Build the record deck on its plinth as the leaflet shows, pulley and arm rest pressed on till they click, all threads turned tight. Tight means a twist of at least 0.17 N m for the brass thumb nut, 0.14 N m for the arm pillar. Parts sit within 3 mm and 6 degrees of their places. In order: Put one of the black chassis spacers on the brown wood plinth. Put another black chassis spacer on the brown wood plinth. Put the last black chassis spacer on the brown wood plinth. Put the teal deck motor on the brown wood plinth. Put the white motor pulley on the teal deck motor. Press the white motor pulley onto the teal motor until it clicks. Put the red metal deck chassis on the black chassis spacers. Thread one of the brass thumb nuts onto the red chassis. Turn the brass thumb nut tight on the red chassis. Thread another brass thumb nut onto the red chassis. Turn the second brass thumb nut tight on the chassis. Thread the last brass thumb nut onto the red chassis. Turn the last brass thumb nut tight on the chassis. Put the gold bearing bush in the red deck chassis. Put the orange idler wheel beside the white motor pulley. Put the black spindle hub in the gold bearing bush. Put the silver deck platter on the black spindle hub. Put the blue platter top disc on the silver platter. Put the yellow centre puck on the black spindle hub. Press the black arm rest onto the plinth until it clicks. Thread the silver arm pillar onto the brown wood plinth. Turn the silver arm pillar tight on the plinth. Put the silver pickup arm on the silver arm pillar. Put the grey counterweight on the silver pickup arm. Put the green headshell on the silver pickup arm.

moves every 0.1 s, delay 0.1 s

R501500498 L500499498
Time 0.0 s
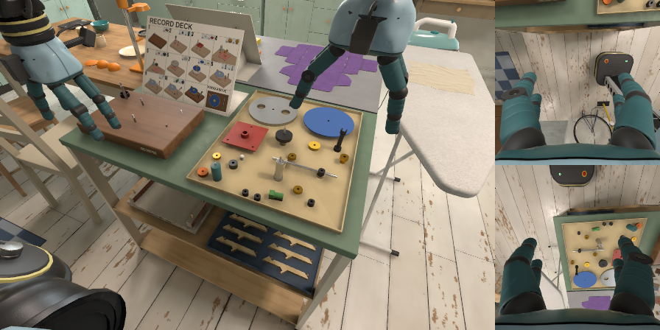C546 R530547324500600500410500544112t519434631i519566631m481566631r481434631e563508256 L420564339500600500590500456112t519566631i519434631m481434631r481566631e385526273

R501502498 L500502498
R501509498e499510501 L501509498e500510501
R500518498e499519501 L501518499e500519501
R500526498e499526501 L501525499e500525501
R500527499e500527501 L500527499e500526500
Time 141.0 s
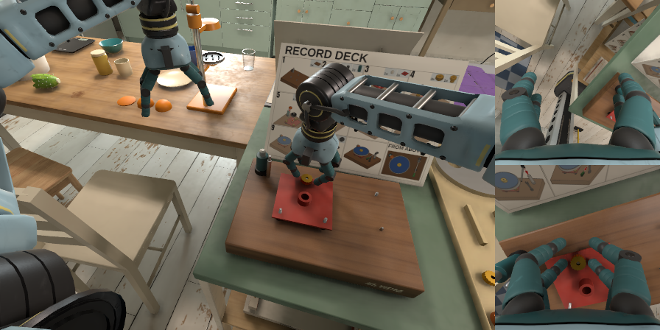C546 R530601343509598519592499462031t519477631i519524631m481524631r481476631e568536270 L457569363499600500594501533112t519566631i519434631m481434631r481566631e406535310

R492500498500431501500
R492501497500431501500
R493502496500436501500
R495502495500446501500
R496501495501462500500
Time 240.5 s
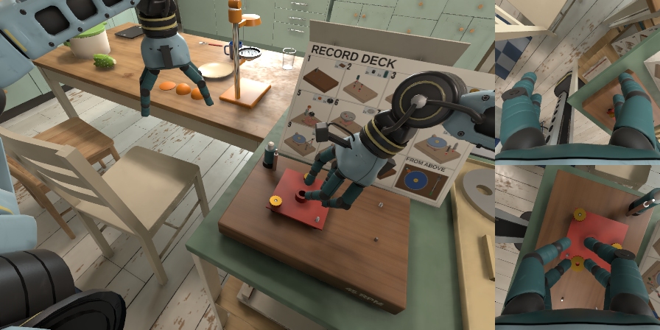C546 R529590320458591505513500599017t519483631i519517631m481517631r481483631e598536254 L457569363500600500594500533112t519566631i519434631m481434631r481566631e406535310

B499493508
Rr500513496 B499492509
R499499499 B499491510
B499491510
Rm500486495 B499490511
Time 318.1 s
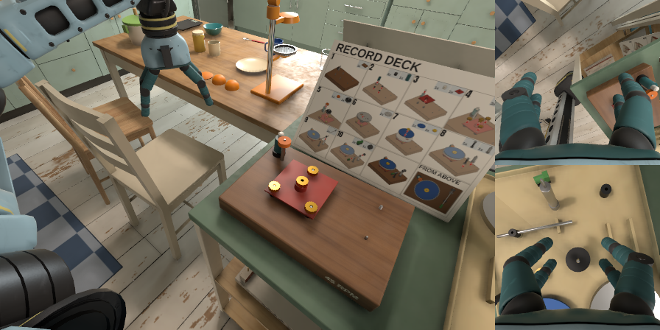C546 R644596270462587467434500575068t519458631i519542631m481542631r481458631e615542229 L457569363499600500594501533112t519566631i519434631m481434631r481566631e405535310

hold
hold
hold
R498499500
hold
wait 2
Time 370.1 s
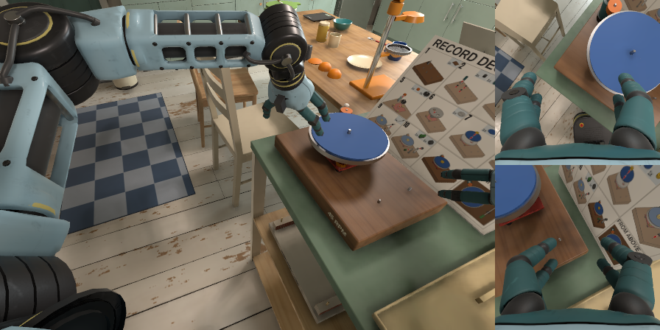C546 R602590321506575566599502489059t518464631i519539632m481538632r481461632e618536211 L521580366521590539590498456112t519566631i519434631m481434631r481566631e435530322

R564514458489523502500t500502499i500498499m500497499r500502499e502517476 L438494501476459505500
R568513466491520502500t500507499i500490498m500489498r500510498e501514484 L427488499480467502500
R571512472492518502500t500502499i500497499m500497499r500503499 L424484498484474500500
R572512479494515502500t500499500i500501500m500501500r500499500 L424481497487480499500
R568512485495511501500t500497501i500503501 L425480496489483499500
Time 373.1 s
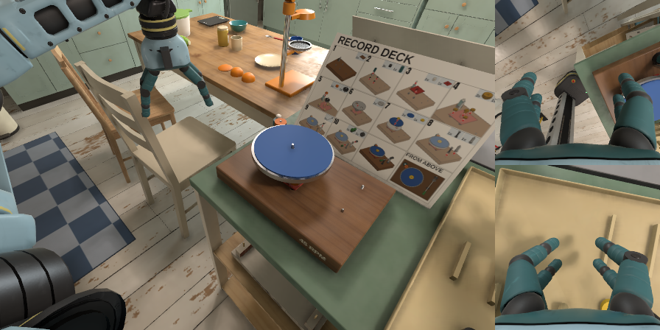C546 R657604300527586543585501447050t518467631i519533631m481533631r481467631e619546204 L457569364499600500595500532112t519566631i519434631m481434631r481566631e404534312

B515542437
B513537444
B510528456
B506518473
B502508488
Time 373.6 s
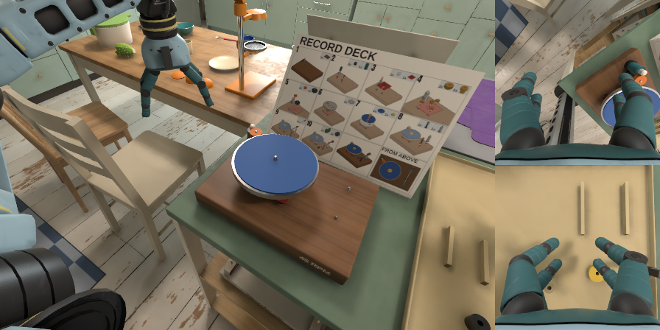C546 R658603299527586543585500447050t518467631i519533631m481533631r481467631e621546203 L457570363500600500595500532112t519566631i519434631m481434631r481566631e406534308

B500509487
B500519472
B501532454
B501541443
B502545438
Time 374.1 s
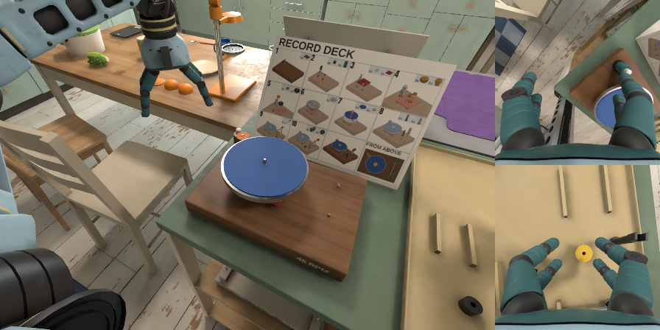C546 R657604300527586543585500447050t518467631i519533631m481533631r481467631e621546206 L456569364499600500595501532112t519566631i519434631m481434631r481566631e404534308

B502544438
B501539444
B501530456
B501519473
hold
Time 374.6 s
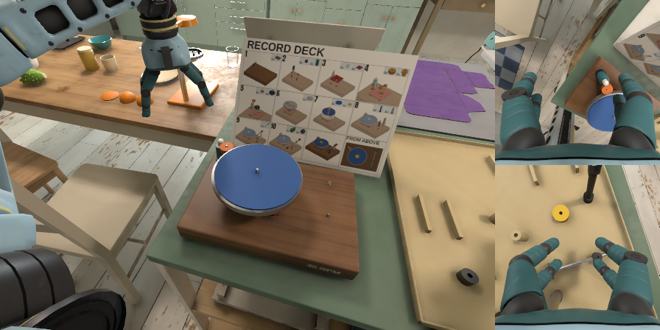C546 R658603299527586543585500447050t518467631i519533631m481533631r481467631e621546202 L457570363500600500595500532112t519566631i519434631m481434631r481566631e406534310

hold
hold
hold
hold
hold
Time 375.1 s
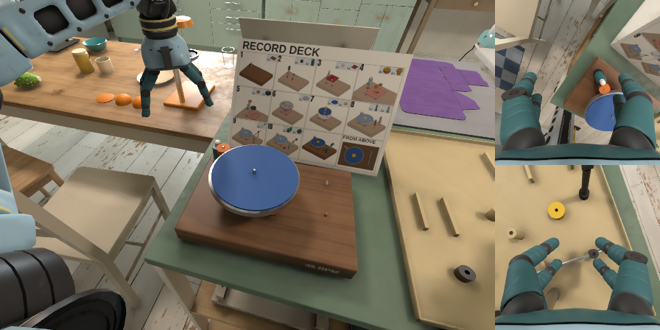C546 R657603299527586543585500447050t518467631i519533631m481533631r481467631e620546203 L457570363500600500595500532112t519566631i519434631m481434631r481566631e405534310

hold
hold
R501500507
R503500516
R504502523
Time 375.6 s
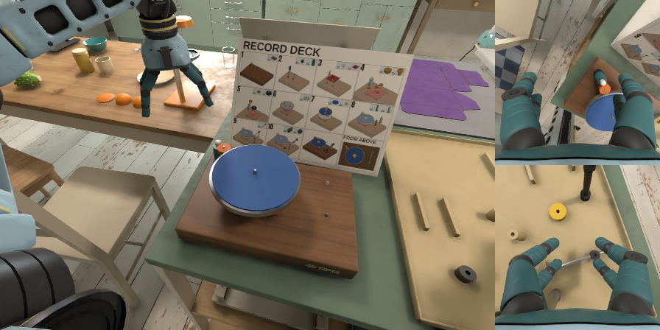C546 R657603300527586543585500447050t518467631i519533631m481533631r481467631e620545204 L457570363500600500595500532112t519566631i519434631m481434631r481566631e405534310

R504503527500500500500
R505503530
R506502534
R508501541
R509502545
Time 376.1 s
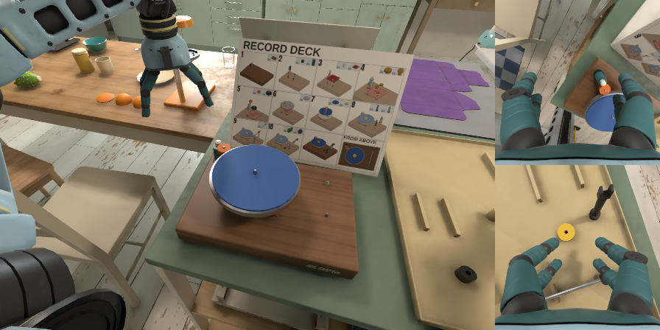C546 R660605314526587542585500447050t518467631i519533631m481533631r481467631e619544218 L457570363500600500595500532112t519566631i519434631m481434631r481566631e405534310

R507506540
R504509529
R502507514
R501503504
hold
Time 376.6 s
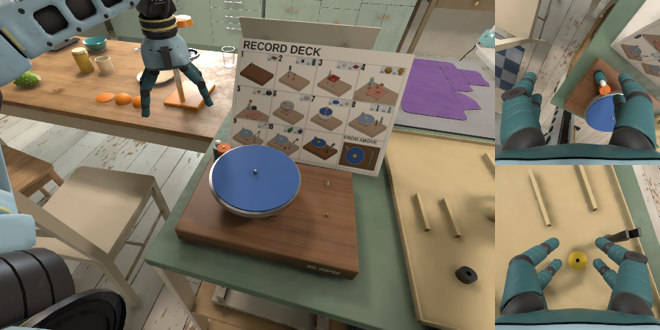C546 R663608328526587542585500447050t518467631i519533631m481533631r481467631e613549237 L457570363500600500595500532112t519566631i519434631m481434631r481566631e405534309

hold
R499500499
R499501499
R499508499
R499516499
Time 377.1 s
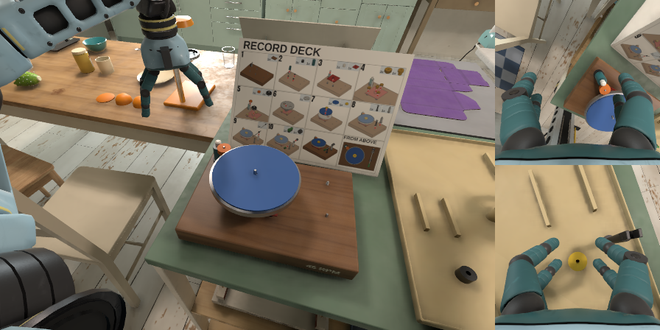C546 R663608329527586543585500447050t518467631i519533631m481533631r481467631e613549237 L457570363500600500595500532112t519566631i519434631m481434631r481566631e405534310

R499519499
R499517499500500500500
R499511499
hold
hold
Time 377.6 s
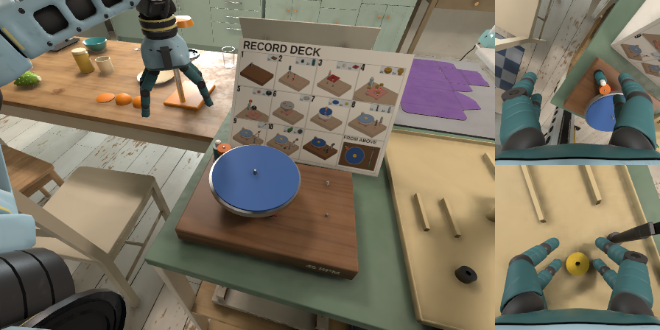C546 R663615329526587542585500447050t518467631i519533631m481533631r481467631e612552239 L457570363500600500595500532112t519566631i519434631m481434631r481566631e405534310

hold
Rt500505500i500495500m500495501r500505501
R499499498
Rt500506500i500495500m500495500r500505500
Rt500505500i500495500m500495500r500506500
Rt500503499i500495499m500495499r500505499
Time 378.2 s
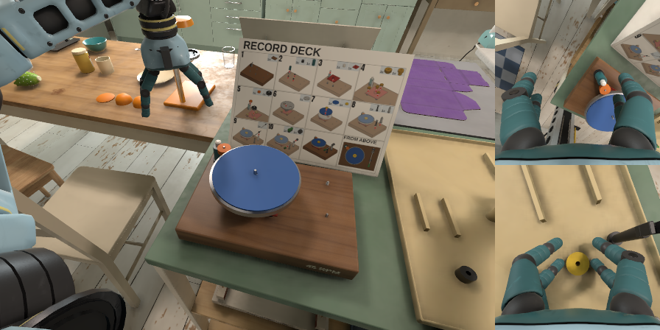C546 R663615329527587542585500447040t518472631i519528631m481528631r481471631e612552239 L457570363500600500595500532112t519566631i519434631m481434631r481566631e405534310

Rt500507498i500489497m500489497r500511497
Rt500509497i500486496m500486496r500514496
Rt500507498i500489497r500512497
Rt500496502i500506502m500501501r500499501
Rt500494502m500502501
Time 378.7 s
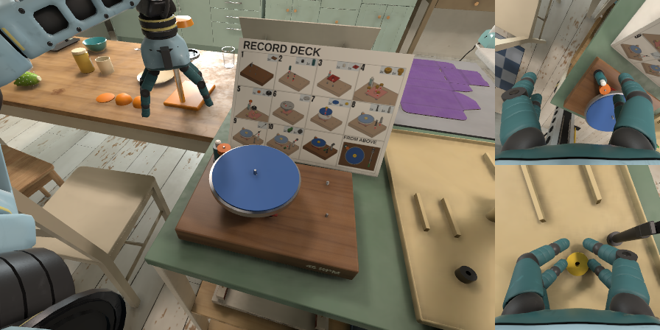C546 R663616329527587542585500447017t518482629i519515628m481523630r481476630e612552239 L457570363500600500595500532112t519566631i519434631m481434631r481566631e405534310

hold
Ri500504501
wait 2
Rt500502500i500497499m500497499r500504499
Rt500505499i500491498m500491498r500509498
Rt500509498i500485496m500485496r500515496
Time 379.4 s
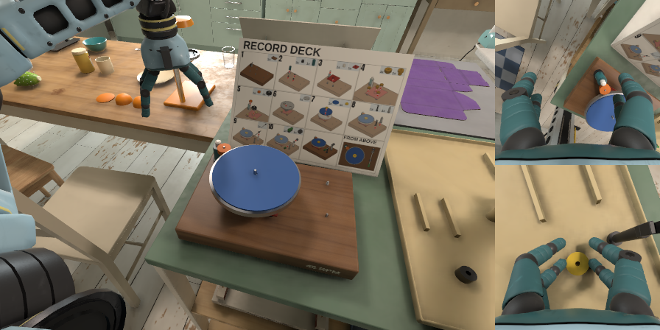C546 R663615329527587542585500447030t518477631i519523631m481525631r481475631e612552239 L457570363500600500595500532112t519566631i519434631m481434631r481566631e405534310

Rt500509497i500485495m500483495r500517495
R499494499t500497501i500505501m500498500r500502500
R499483499t500494502i500510503
R499474499
R499469498m500497500r500503500
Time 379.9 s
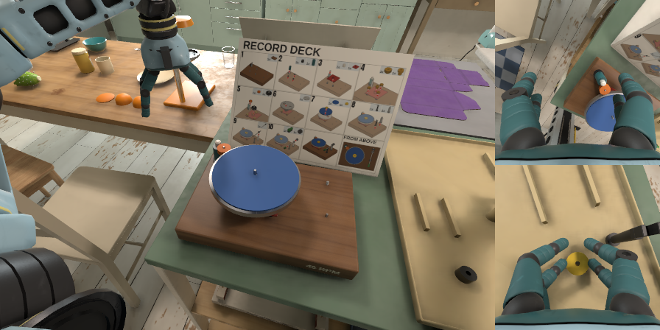C546 R663612329527587543585500447023t518479631i519519630m481524631r481476631e612552238 L457570363500600500595500532112t519566631i519434631m481434631r481566631e405534310

R499474498r500504500
Rm500496499r500504499
R500494499r500505499
Rm500495499
Rr500505499
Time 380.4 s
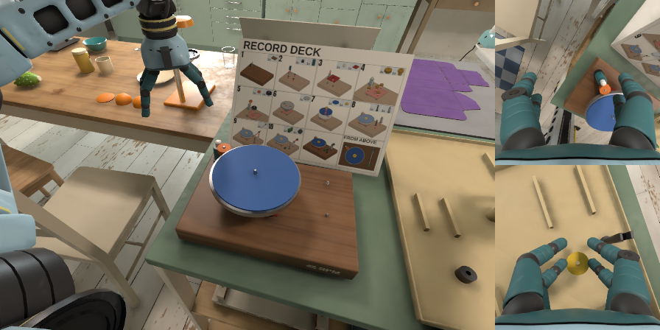C546 R663604329527587542585500447027t518478631i519521631m481524632r481476632e613548237 L457570363500600500595500532112t519566631i519434631m481434631r481566631e405534310

Rm500494499
Rr500506498
R493497499500499500500
R481495500500496500500m500494498r500507498
R464492502500492500500m500493498e504487487
R446490504500488500500e504483484
R433490504499484500500m500492498r500507498
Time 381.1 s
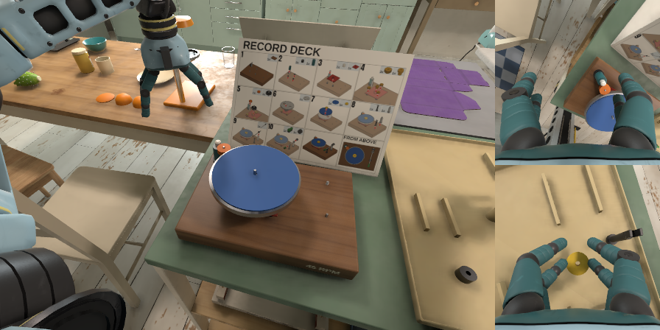C546 R659604329525587543586500449027t518478631i519522631m481524631r481476631e614545234 L457570363500600500595500532112t519566631i519434631m481434631r481566631e405534310

R424489505500482501500r500508498
R420488506500480501500
R418487507500480501500
R418487507499479501500m500491498
R418487506499479501500r500509498e494490510
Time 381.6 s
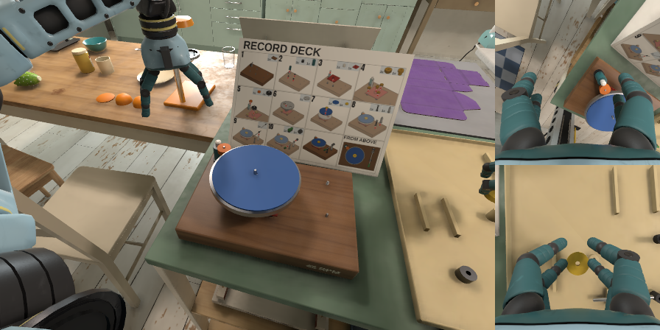C546 R627599331514586549596499473027t518478631i519522631m481524631r481476631e615539229 L457570363500600500595500532112t519566631i519434631m481434631r481566631e405534310

R418486506500478501500e491487515
R418486507500478501500m500490498
R418486507500478501500
R418486507499478501500r500510497
R419486507500478501500m500490497
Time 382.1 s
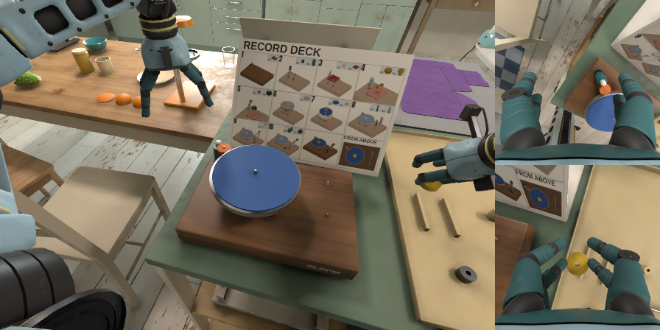C546 R586592335497587550600499509027t518478631i519522631m481523632r481476631e611534235 L457570363500600500595500532112t519566631i519434631m481434631r481566631e405534310

R419486508500478501500r500511497
R418486508500479501500e474494534
R418487508500480501500m500489497r500511497e469493535
R418487507500482501500e465494536
R418487507500483501500r500512497e461496535
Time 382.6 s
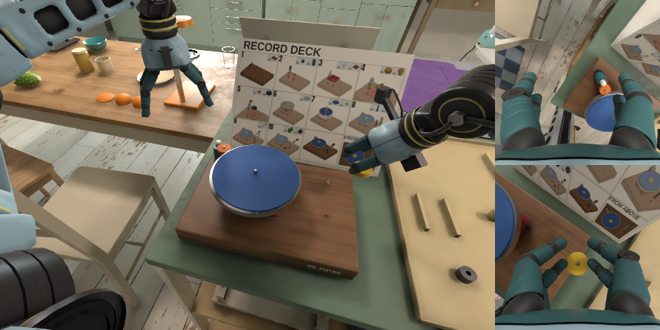C546 R549586338481587545592499540027t518478631i519522631m481523631r481477631e601531249 L457570363500600500595500532112t519566631i519434631m481434631r481566631e405534310

R418488507500485501500
R418489506501486501500m500488496
R420491506501489501500
R423493505501492501500r500513497
R434497504501495501500
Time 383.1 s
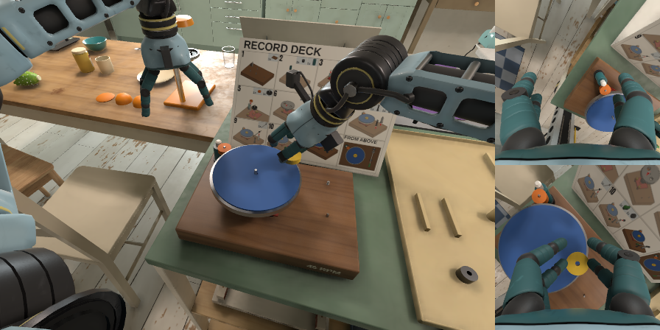C546 R512581341471587539580500560027t518478631i519522631m481523631r481476631e581529263 L457570363500600500595500532112t519566631i519434631m481434631r481566631e406534310

R449502502r500513496
R467504501m500488496r500514496
R484503500
Rm500487496
hold
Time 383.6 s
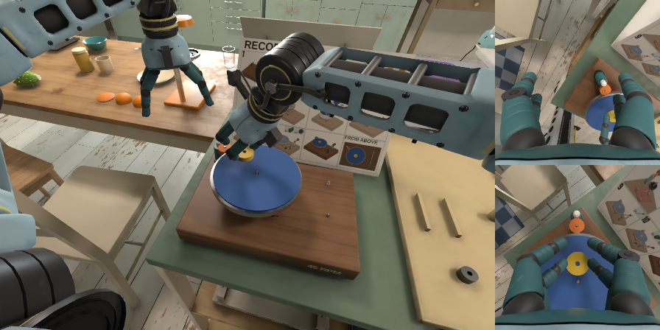C546 R491582343469587538577500564027t518478631i519522631m481523631r481477631e565531269 L457570363500600500595500532112t519566631i519434631m481434631r481566631e406534310

hold
Rr500515495
Rm500486496
hold
R502499498
Rr500515495
hold
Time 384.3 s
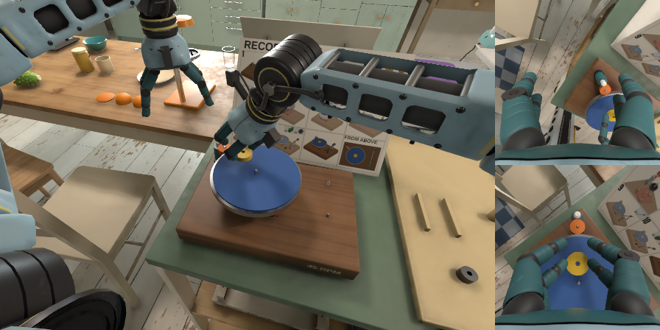C546 R491582343468587539577500563027t518478631i519522631m481523631r481477631e565531269 L457570363500600500595500532112t519566631i519434631m481434631r481566631e406534310

Rm500485496
hold
Rr500516495
R501499497m500484496
R505500493
R509501488
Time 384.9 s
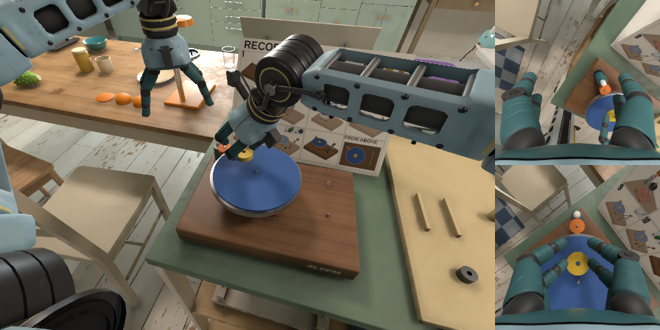C546 R491582343468587539577500563027t518478631i519522631m481523631r481477631e565531269 L457570363500600500595500532112t519566631i519434631m481434631r481566631e406534310

R512502484
R513502483500500501500m500483495
R513503484e516495493
R510505487
R506506491m500483494
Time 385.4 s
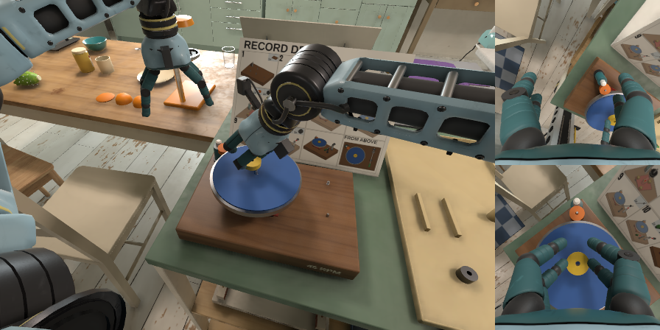C546 R496583337468586539577500563027t518478631i519522631m481523632r481477631e573528267 L457570363500600500595500532112t519566631i519434631m481434631r481566631e406534310

R503507495r500517494
R501505498m500482494
hold
hold
hold
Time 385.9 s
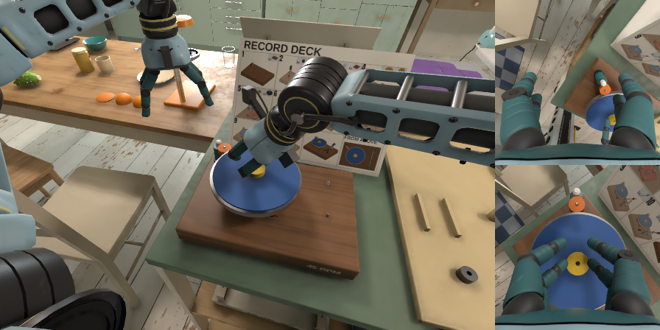C546 R497585335468586539577500564027t518478631i519522631m481523631r481477631e574528266 L457570363500600500595500532112t519566631i519434631m481434631r481566631e406534310

R501503498
R501506498
R501506498m500481493r500518494
hold
hold
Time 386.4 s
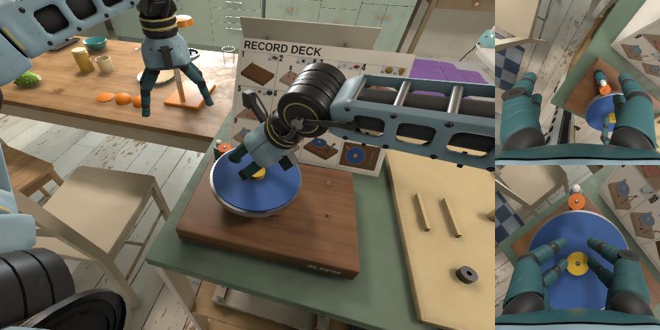C546 R498587335468586539577500563027t518478631i519522631m481523631r481477631e575529266 L457570363500600500595500532112t519566631i519434631m481434631r481566631e406534310

hold
Rt500489500i500512500m500492495r500506496
Rm500494496r500504497
Rm500496497r500503497
Ri500504500m500498498r500502498
R500499498m500499499r500500499
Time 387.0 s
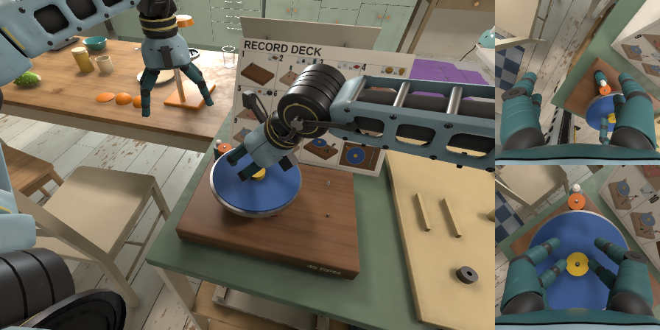C546 R498587335468586539577500564048t518468631i519532631m481524629r481476630e575529266 L457570363500600500595500532112t519566631i519434631m481434631r481566631e406534309

Rm500501500r500499500
Rm500502500r500497500
Rm500503501r500496501
Rm500505501r500494501
Rm500506502r500494502
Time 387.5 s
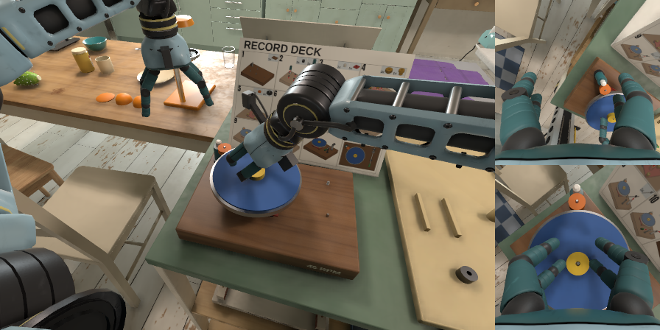C546 R497587335468586539577500564049t518467631i519533631m481526629r481473629e575529266 L457570363500600500595500532112t519566631i519434631m481434631r481566631e406534310

Rm500505501
Rm500504501r500497501
R501493499
R501483499
R505479498501501500500
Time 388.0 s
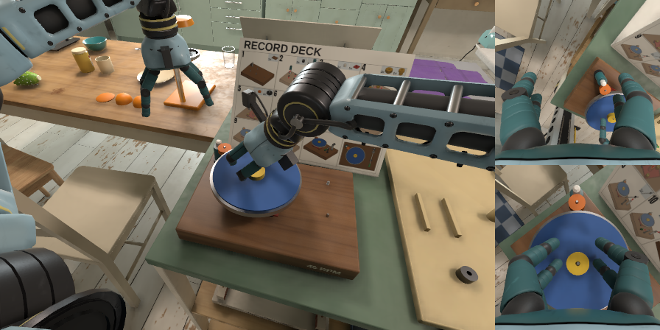C546 R497586335468586539577500564049t518467631i519533631m481533631r481467631e575529266 L457570363500600500595500532112t519566631i519434631m481434631r481566631e406534310

R513484497501502500500
R528492497501506501500
R546499496502511501500
R562502495502516502500
R573504494503518502500e542494469
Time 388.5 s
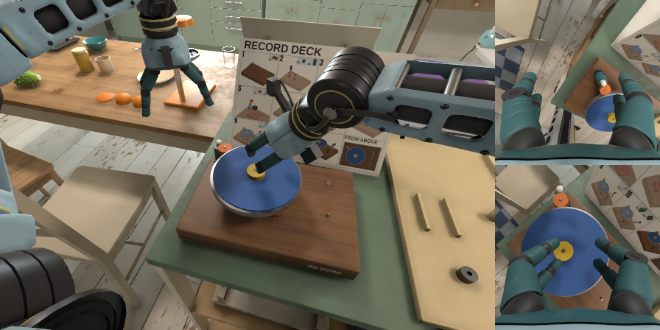C546 R509581335471585544583500556049t518467631i519533631m481533631r481467631e581526262 L457570363500600500595500532112t519566631i519434631m481434631r481566631e406534310

R579505493503519502500e541496465
R581504493503520501500
R581504493503520500500
R581503494503520500500
R581504494503520500500
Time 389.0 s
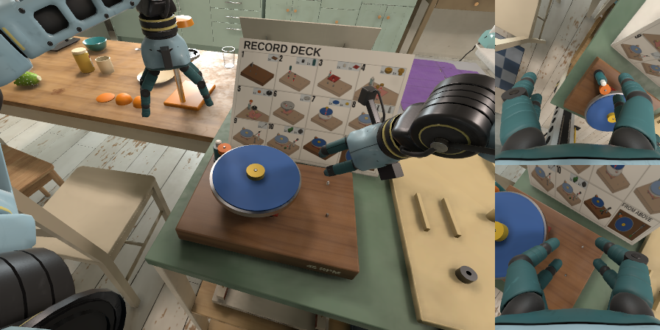C546 R545583333483582555596500529049t518467631i519533631m481533631r481467631e600525246 L457570363500600500595500532112t519566631i519434631m481434631r481566631e405534310

R581503493503520500500e523506465
R581504493503520500500
R582504493504520499500
R582505494504520499500
R582505494503520499500
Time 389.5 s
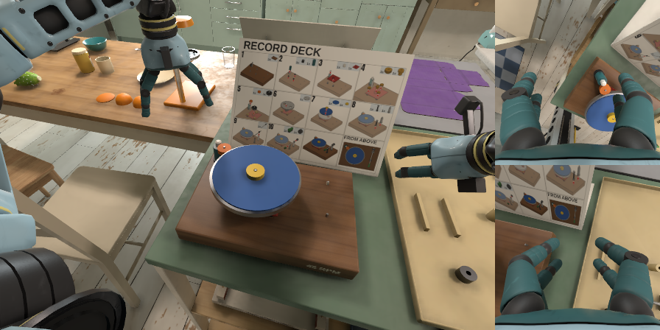C546 R582585332500578562600501498049t518467631i519533631m481533631r481467631e612529229 L457570363500600500595500532112t519566631i519434631m481434631r481566631e405534310

R581505494503520499500e508508481
R581505494503520498500
R581504494503519498500
R581504494503518498500
R582504494503517498500
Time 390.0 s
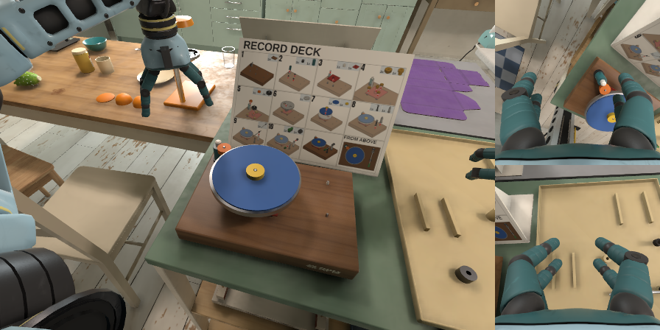C546 R619587330520575563595501469049t518467631i519533631m481533631r481467631e616534220 L457570363500600500595500532112t519566631i519434631m481434631r481566631e405534310

R582502494503516498500
R582500494503515497500e500506509
R582499494502514497500e498506515
R579498495502512497500e497509521
R575499495502509498500e496513526
